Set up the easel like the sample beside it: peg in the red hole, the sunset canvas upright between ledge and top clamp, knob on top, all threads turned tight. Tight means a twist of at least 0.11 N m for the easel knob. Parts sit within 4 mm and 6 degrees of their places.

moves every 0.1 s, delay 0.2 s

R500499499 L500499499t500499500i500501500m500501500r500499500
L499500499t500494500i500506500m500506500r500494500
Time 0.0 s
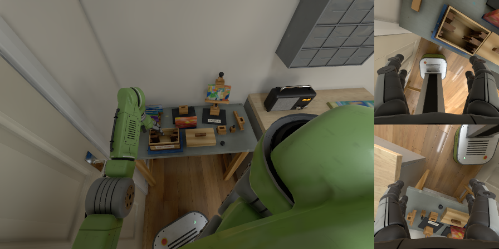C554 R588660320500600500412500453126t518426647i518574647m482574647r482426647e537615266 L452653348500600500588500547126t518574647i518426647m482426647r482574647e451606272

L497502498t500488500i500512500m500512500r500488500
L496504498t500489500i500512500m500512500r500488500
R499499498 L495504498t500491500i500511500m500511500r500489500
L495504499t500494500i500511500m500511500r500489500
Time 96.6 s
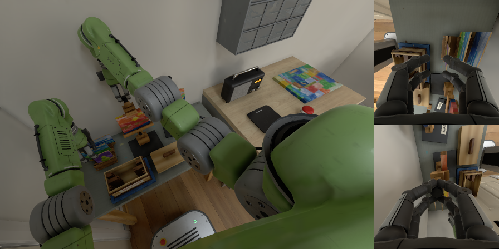C554 R431615375503600494524494403000t519495647i518506647m482506647r482495646e482570325 L396650324503600491450509586026t519520646i518479647m482479647r482521646e430600262

R502499498502554497500t499528482i500461471m500461471r500536473
R502499498502554497500t499526483i500463473m500463473r500534475
R502499498502554497500
R502499499502554497500t500527482i500462472m500462472r500535474
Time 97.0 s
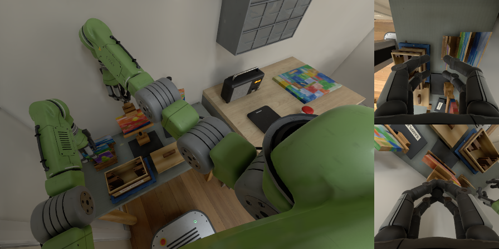C554 R431616375503600494449496414000t519496646i518505647m482506647r482496646e482572325 L396650324503600491450509586026t519520646i518479647m482479647r482521646e430601262

R502499499502554497500t500528482i500461471m500461471r500536473
R502499499502554497500
R502499499502554497500t499527482
R502499499502554497500i500461472m500462472r500535474
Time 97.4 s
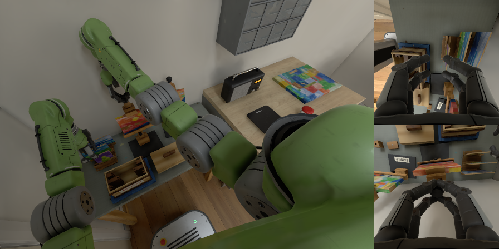C554 R431616375504600494403502474000t519496646i518505647m482506647r482496646e481574326 L396650324503600491450509586026t519520646i518479647m482479647r482521646e430601262

R502499499502554497500r500536473
R503498498502554497500i500461471m500461471
R503499498502554497500
R503499499502551497500
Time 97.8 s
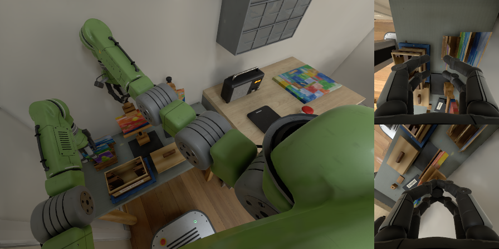C554 R431616375503600494413506549000t519496646i518505647m482505647r482496646e481576326 L395650324503600491450509586026t519520646i518479647m482479647r482521646e430601262

R503498499501533498500
hold
R502498499500502500500
hold
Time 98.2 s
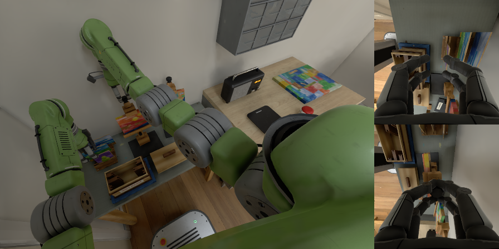C554 R431616375504600494454507589000t519496646i518505647m482505647r482496646e481576326 L396650324503600491450509586026t519520646i518479647m482479647r482521646e430601262

hold
R503499498500498501500i500461472m500462472
R503499498500496501500t499519488i500471481m500471481r500526482
R503498498500491501500t499502496i500492494m500492494r500506495
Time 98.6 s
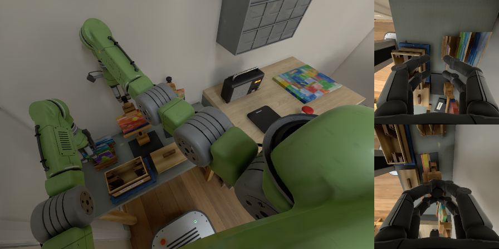C554 R431616375504600493455508589000t519496646i518505647m482505647r482496646e481576326 L396650324503600491450509586026t519520646i518479647m482479647r482521646e430601262

R503499498500484501500t499490500i500509499m500509499r500490500
R502499498499468502500t499489500i500511500m500511500r500489501
R502498498498453503500t500491501
R503499497498445504500t500494501r500493501
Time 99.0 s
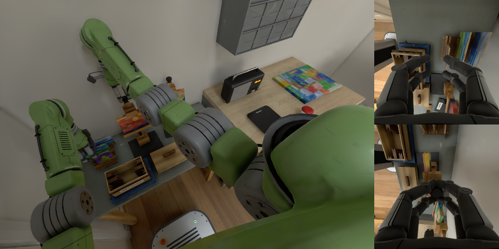C554 R431616375504600494441507580001t519491645i518508645m482508645r482492645e481576326 L396650324503600491450509586026t519520646i518479647m482479647r482521646e430601262

R504499497498444504500t500498501r500497501
R503499497498444504500r500499500
R503499498498444504500t500501500r500501500
R503499498498444503500r500501500
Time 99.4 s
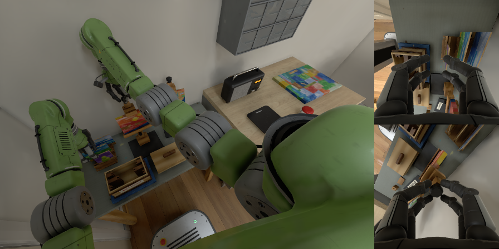C554 R431616375503600494401504516017t518483647i518516646m482516646r482483647e481575326 L396650324503600491450509586026t519520646i518479647m482479647r482521646e430601262

R502499498499445503500
R502499498499445504500
R503499498498444504500
R503498498498444503500
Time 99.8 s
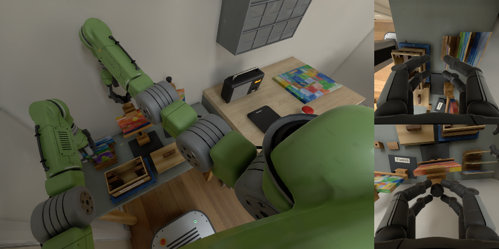C554 R431616375504600494420499440016t518484647i518516646m482516646r482484647e482573325 L396650324503600491450509586026t519520646i518479647m482479647r482521646e430601262

R502499498498444503500
R502500498498444504500
R502499498498445504500
R502499498498445504500e502484499 Le499501502
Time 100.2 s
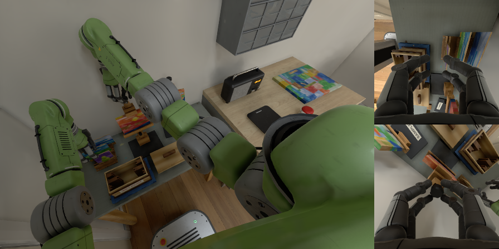C554 R431616375504600494488494401016t518484647i518516646m482516646r482484647e482569325 L396650324503600491450509586026t519520646i518479647m482479647r482521646e430601262

R502499498499448503500e501489500
R502499499500466502500
R502500498500487501500
hold
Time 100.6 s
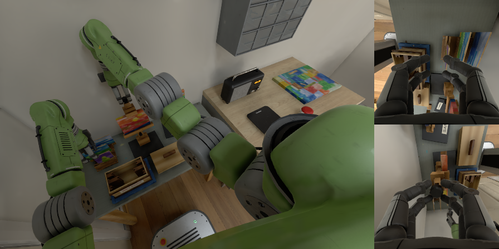C554 R431616375504600494559493419016t518484647i518516646m482516646r482484647e483566324 L396651324503600491450509586026t519520646i518479647m482479647r482521646e430602262

hold
R502499499500501500500t500503500i500498500m500498500r500503500
R502499499500502500500t500505500i500496500m500496500r500505500
R502499498500505500500t500505500r500505500
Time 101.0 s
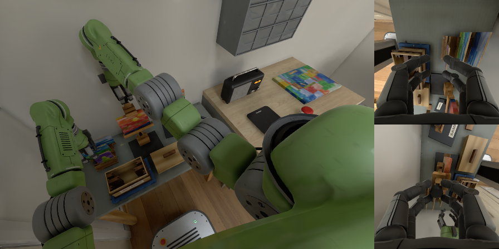C554 R431616375504600494563493422015t518484647i518516646m482516646r482484647e483566324 L396651324503600491450509586026t519520646i518479647m482479647r482521646e430602262

R502500498500508500500t500505500i500496500m500496500r500505500
R502500498500514499500t500505500i500496500m500496500r500505500
R502499499501522498500t500505500i500496500m500496500r500505500
R502499499502535498500t500505500i500496500m500496500r500506500
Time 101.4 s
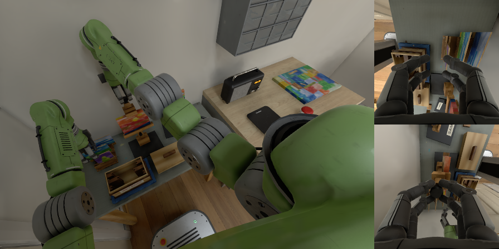C554 R431616375503600493553493415004t518491647i518511646m482511646r482490647e483566324 L396651324503600491450509586026t519520646i518479647m482479647r482521646e430602262

R502499498502546498500i500495500m500495500
R502499498502553497500t500500499i500495500m500501500
R502499498501554496500t500506497i500491496m500491496r500510495
R502500498501554497500t500518490i500478487m500476486r500524485e498504504
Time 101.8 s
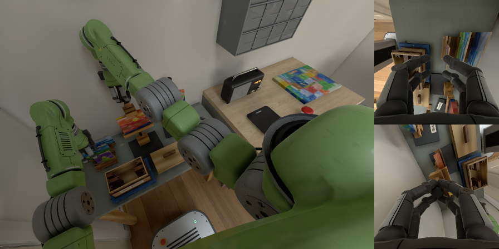C554 R431616375503600494495494400000t519493647i518508647m482509647r482494648e482570325 L396651324503600491450509586026t519520646i518479647m482479647r482521646e430602262

R502499499502554497500t500527483i500467476m500464475r500535474e500500501 Le499501502
R503499499502554497500t500528482i500464473m500462473r500537472e500499502
R502498498502554497500i500465474m500463474r500535473
R502498498502554497500t499526483
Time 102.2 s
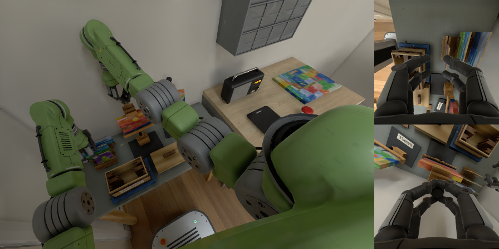C554 R431617375504600494426498432000t519496645i518506645m482507645r482497645e482571325 L396651324503600491450509586026t519520646i518479647m482479647r482521646e430602262

R502498498502554497500
R502498499502554497500
R502498499502554497500
R502498499502554496500
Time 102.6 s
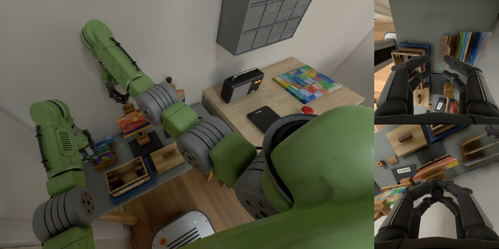C554 R431616375503600494400503503000t519496645i518506645m482507645r482497645e482574325 L396651324503600491450509586026t519520646i518479647m482479647r482521646e430602262

R502498499502554497500
R502498499502554497500
R503498499502554497500
R503498499502554497500r500535474
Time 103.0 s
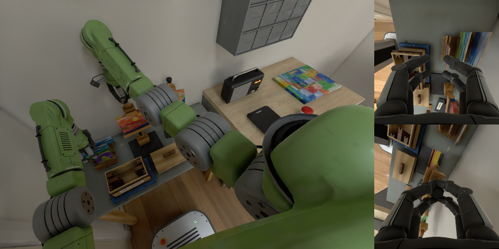C554 R431617375503600494431507572000t519496646i518506645m482507645r482498645e481576326 L396651324503600491450509586026t519520646i518479647m482479647r482521646e430602262

R503498498502551497500
R503498498501533498500
Re503492498
hold
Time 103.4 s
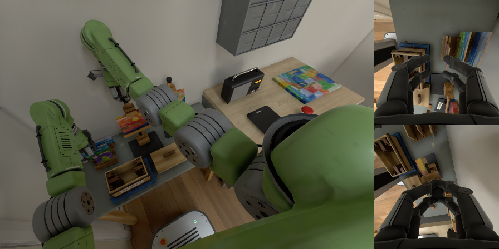C554 R431617375504600494491507599000t519496646i518505645m482507645r482498645e481577326 L396651324503600491450509586026t519520646i518479647m482479647r482521646e430602262

hold
Rt499523485i500468478m500467478r500531477
R503498499500497501500t499510493i500483490m500482490r500515490
R502498499500491501500t499494499i500503499m500501499r500495499
R502499499500483502500t500489501i500510501m500509501r500487501
R502499498499467503500r500489502
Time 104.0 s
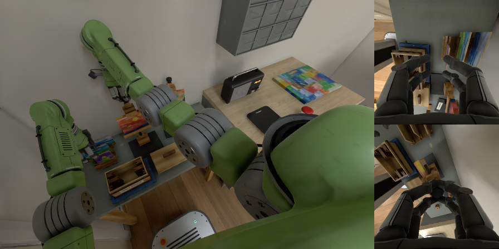C554 R431616375504600493490507599000t519495645i518505645m482507645r482496645e481576326 L396651324503600491450509586026t519520646i518479647m482479647r482521646e430602262

R503499498498453503500t500492502i500510502r500490502
R503499497498446503500t500497501i500504501r500495501
R503498497498445504500r500499500
R503499497498444504500
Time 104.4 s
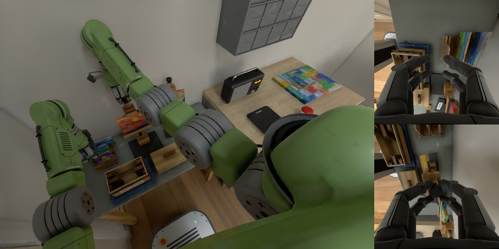C554 R431616375504600493442507581016t519484647i518516646m482515646r482484646e481576326 L396651324503600491450509586026t519520646i518479647m482479647r482521646e430602262

R503499498499444504500
R503500498499445503500
R503499498498445503500
R502499498498444503500
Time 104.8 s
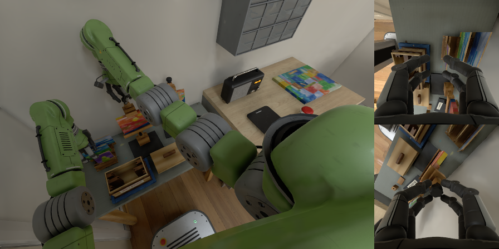C554 R431616375503600494401504515017t519483647i518516647m482516646r482484646e481575325 L396651324503600491450509586026t519520646i518479647m482479647r482521646e430602262

R502499498498444504500
R502499498498445504500
R503499499498445504500
R503499499499445503500
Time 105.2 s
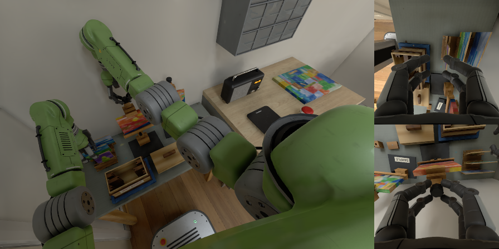C554 R431616375503600494420499440017t519483647i518516647m482516646r482484646e482572325 L396651324503600491450509586026t519520646i518479647m482479647r482521646e430602262

R502499498499445503500
R501499497498444504500e501484499 Le499501502
R502499498498444504500
R503499499498445504500e500494501
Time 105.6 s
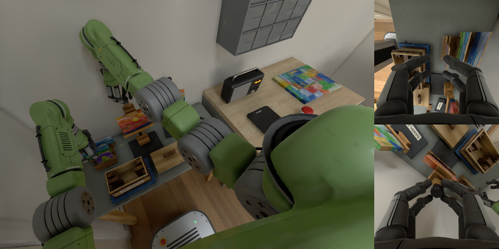C554 R431616375504600494487494401017t519483647i518516647m482516646r482484646e483567324 L396651324503600491450509586026t519520646i518479647m482479647r482521646e430602262

R503500499498445503500e499502502
R502498499499445504500e499503501
R501499498499448504500
R501499498499467502500
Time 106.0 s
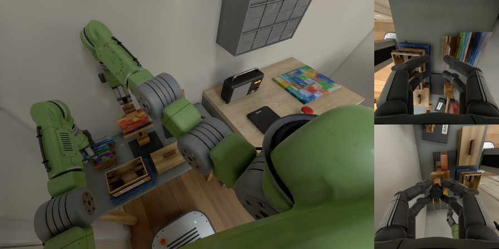C554 R431617375504600493562493422017t519483647i518516647m482516646r482484646e483566324 L396651324503600491450509586026t519520646i518479647m482479647r482521646e430603262

R502499498500487501500
R502499498500498500500
hold
hold
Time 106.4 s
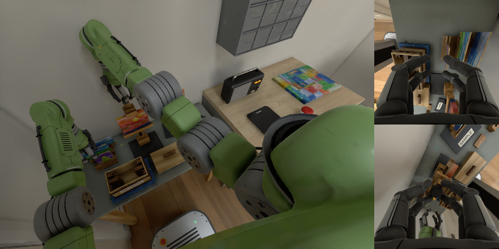C554 R431616375503600494588494453017t519483647i518516647m482516646r482484646e483565324 L396651324503600491450509586026t519520646i518479647m482479647r482521646e430603262

R502499499500501500500t500504499i500497500m500498500r500502500
R502499499500502500500t500506499i500495500m500496500r500504500
R502499498500504500500t500506500i500495500r500504500
R503499498501507500500t500504500i500495500m500496500r500505500
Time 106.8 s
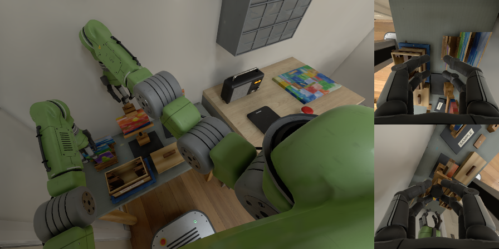C554 R431617375504600494587494452014t519485647i518515647m482515646r482485646e483564324 L396651324503600491450509586026t519520646i518479647m482479647r482521646e430603262

R503499498501514499500t500504500i500495500m500496500r500505500
R502499498501523499500t500505500i500495500m500496500r500505500
R502500499501536498500i500495500m500496500r500505500
R502500499501547497500t499500500i500495500m500495500r500505500
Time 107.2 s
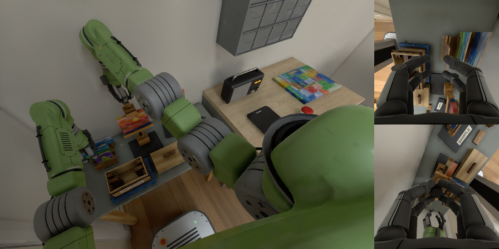C554 R431616375504600494579493439002t519492646i518509647m482510646r482490647e483566324 L396651324503600491450509586026t519520646i518479647m482479647r482521646e430603262

R502500499502552497500t500505497i500491496m500492497r500507497
R502500498502554497500t500517491i500477486m500478487r500522487
R502500498502554497500t500526484i500466475m500466476r500533476
R502499499502554497500t500527483i500464473m500464474r500535474e498504503
